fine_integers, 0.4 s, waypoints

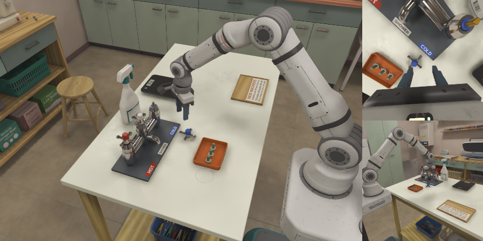R 624 -145 114, 1 -1 -100, 75 -67 1, 50. Base. Camera 279 728 900, 28 -70 -66, -93 -36 -1
62375,-14528,11433,28576,12775,90,4967,0,0,0

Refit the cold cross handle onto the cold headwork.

59345,-13184,6885,29250,11314,-19,4967,2,-1,1
